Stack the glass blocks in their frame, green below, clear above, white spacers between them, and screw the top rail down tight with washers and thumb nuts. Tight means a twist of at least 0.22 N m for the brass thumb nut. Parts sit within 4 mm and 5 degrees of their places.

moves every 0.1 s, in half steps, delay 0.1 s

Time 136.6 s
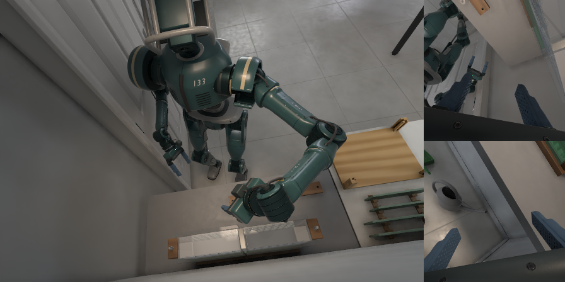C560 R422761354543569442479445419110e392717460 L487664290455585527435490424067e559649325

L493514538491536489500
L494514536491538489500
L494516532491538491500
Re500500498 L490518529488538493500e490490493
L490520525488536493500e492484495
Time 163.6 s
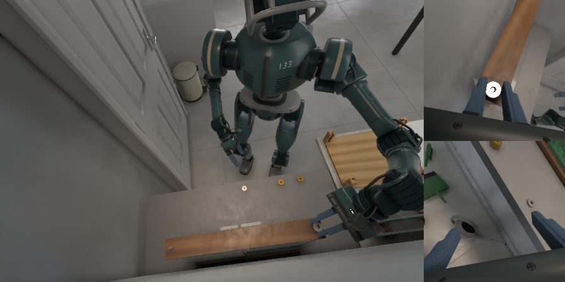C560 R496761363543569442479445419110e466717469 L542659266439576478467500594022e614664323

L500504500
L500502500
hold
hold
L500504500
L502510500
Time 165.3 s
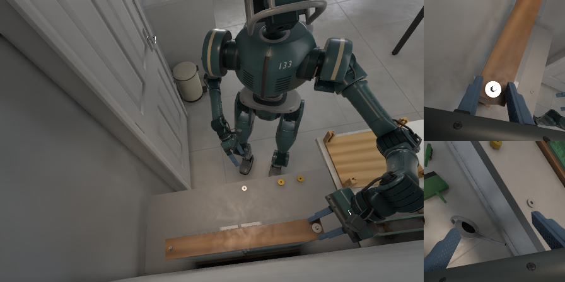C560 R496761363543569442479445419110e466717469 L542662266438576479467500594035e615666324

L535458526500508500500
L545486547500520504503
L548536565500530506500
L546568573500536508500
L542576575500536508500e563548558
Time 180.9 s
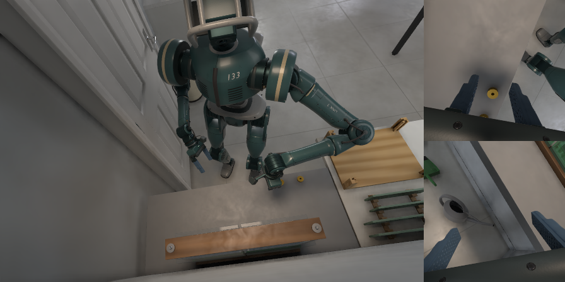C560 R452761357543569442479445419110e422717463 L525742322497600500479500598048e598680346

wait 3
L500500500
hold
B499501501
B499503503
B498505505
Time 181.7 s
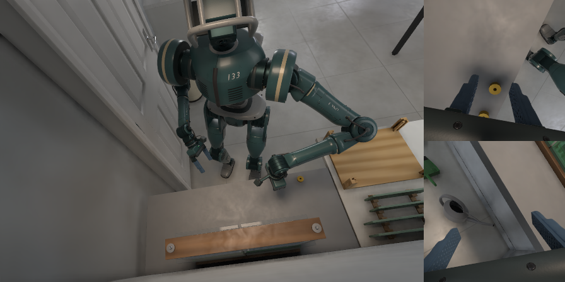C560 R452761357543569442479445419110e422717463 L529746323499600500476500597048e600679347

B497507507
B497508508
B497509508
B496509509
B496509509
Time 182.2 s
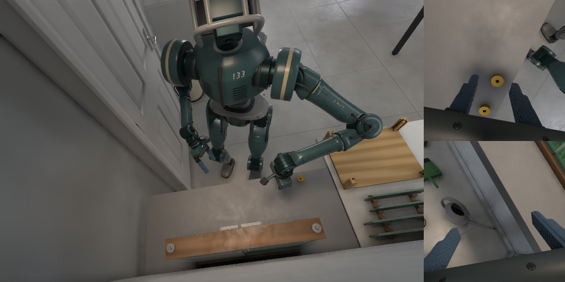C560 R458761356545569443481445418110e425717461 L536746324499600500474500597048e606679350

B496509509
B497508507
B498506506
B499504504
B499502503
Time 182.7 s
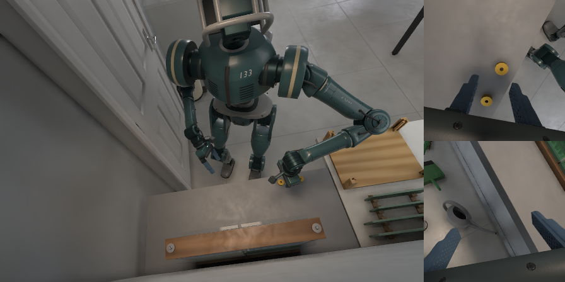C560 R464761355546569445484445418110e429717459 L543746326499600500471500596048e612679354

hold
hold
hold
hold
hold
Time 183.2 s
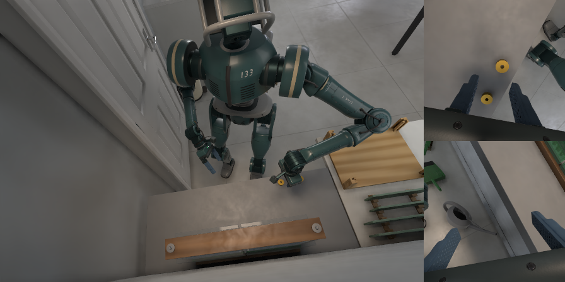C560 R465761355547569445484445418110e429717459 L544746326499600500471500596048e613679354

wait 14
B496505506
B489513517
B483521526
B481523529
B483520526
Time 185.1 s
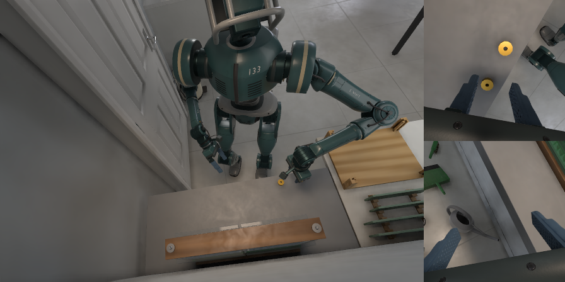C560 R476761357550569447488445417110e433717458 L556746331499600500466500594048e621679362

B489513517
hold
hold
hold
hold
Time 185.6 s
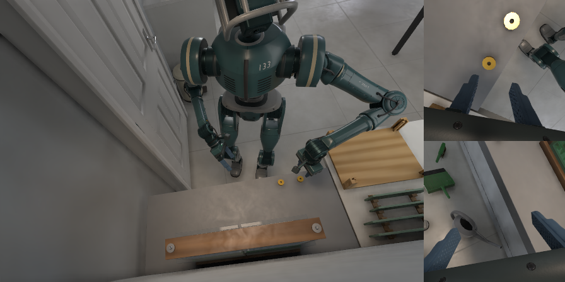C560 R484761358552569449492445417110e438717458 L565746336499600500462500593048e631679371

hold
hold
hold
L501526494
L500552490
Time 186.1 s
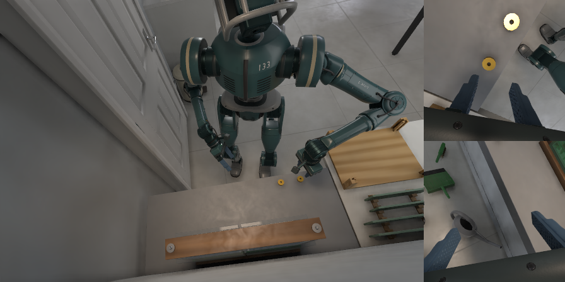C560 R484761358552569449492445417110e438717458 L565746336499600499462500593048e631679371

L501566488
L501562488
L500558490
L500548492
L499536496
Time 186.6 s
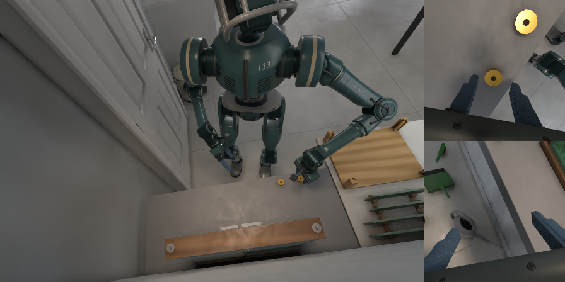C560 R484761358552569449492445417110e438717458 L565762333499600500462500593048e627686371

L500526498
L500520500
L500514500
L500508500
L500502500
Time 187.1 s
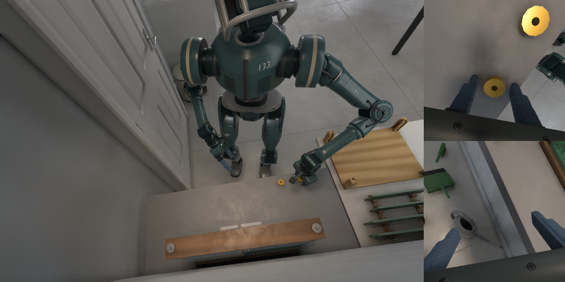C560 R484761358552569449492445417110e438717458 L565768332499600500462500592048e625689371

hold
L500498500500500500468
hold
hold
hold
hold
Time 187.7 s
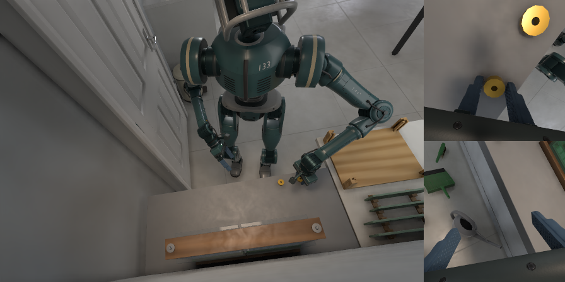C560 R484761358552569449492445417110e438717458 L565768332499600500462500592030e625689371

hold
hold
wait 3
L498500500
hold
hold
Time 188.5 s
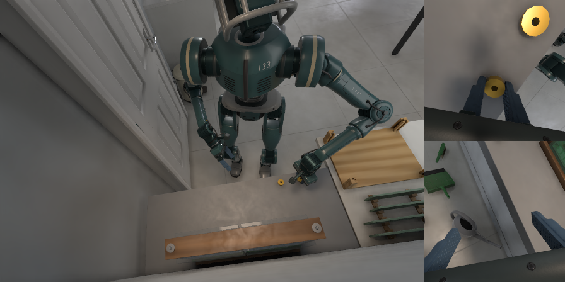C560 R484761358552569449492445417110e438717458 L565768332499600500462500592027e625689371

hold
L500464492500502500500
L502426482500506500500
L506408464500510500500
L507408448500516500500
L508410434500518500500
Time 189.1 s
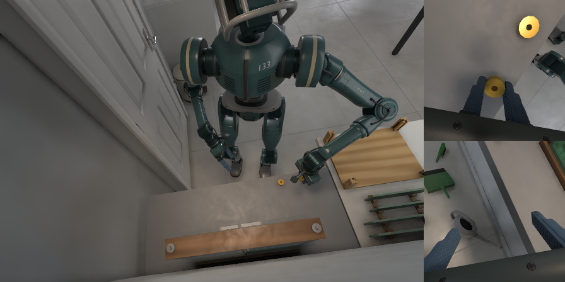C560 R484761358552569449492445417110e438717458 L565756329499600499466500594027e627684369

L507412430500520500500
L507414432500520500500
L504410433500518502500
L501410439500514500500
L496404444500510498500
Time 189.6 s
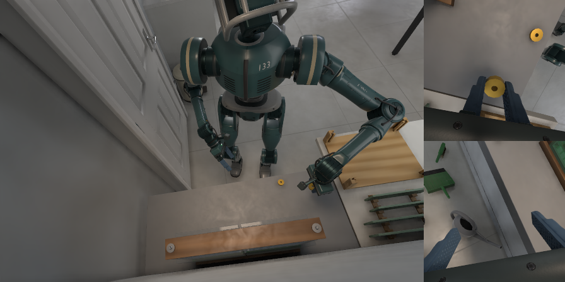C560 R484761358552569449492445417110e438717458 L567732311499600499483500598027e625678361

L490402453501506496500
L484398460501500494500e468468450
L478398471501494494500e469442446
L474396478504490493500e470426448
L470394487504484491500e466422451
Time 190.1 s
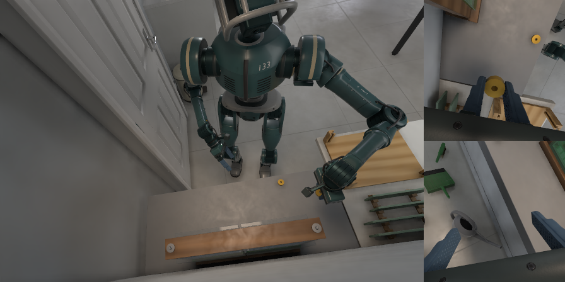C560 R484761358552569449492445417110e438717458 L564706300502600500486500599027e618669348

L464396494502480490500e462418457
L461396502502476490500e463410463
L460394504502476490500e457408470
L460396505503474488500e454402477
L459396501502476490500e450392487
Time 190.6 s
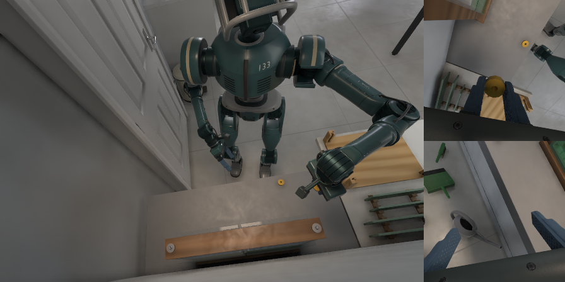C560 R484761358552569449492445417110e438717458 L555678299510599505468499595027e608647337

L461406481498482498500e450398495
L467418456494488507500e452414502
L478448425492498517500e460436504
L490476406489506522500e466464499
L499498414490506516500e471492492
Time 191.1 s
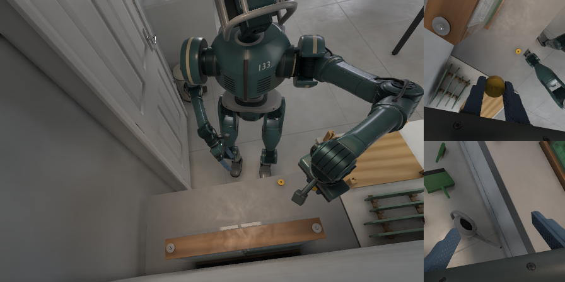C560 R484761358552569449492445417110e438717458 L546656291508600505455499589027e595623336

L503508431492504508500e472506488
L502514443
L505516450498502502500
L503514458
L503512468
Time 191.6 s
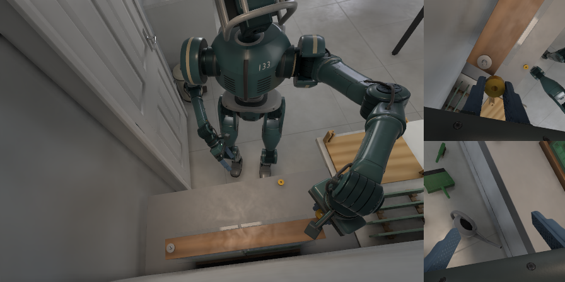C560 R484761358552569449492445417110e438717458 L547657272500600500458500591027e586623333

L502508482
hold
hold
hold
L493500496
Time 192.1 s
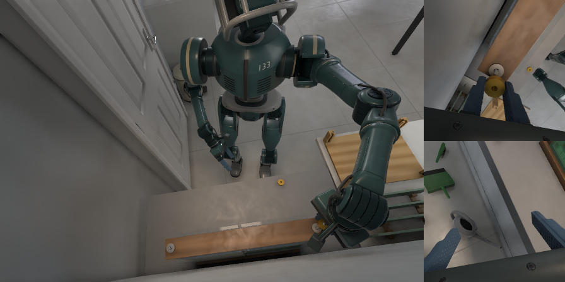C560 R484761358552569449492445417110e438717458 L547659268500600499458501591027e583624331

L485502495
L481506494
L485508495
L493508496
L498510498
